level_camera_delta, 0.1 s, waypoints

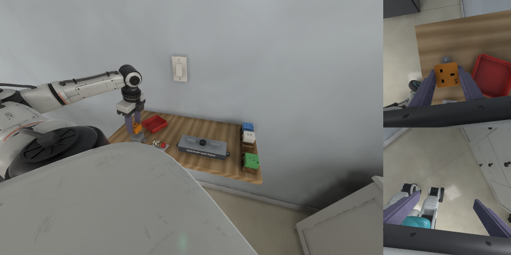R 316 253 -142, 0 100 0, 58 0 -82, 128. L -282 400 480, -25 96 7, 26 0 97, 49. Base. Head 55 40. Camera 482, 0 64 77, 100 0 0

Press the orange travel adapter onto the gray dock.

R500500500 L500518499500501500490 B500500500 E500500
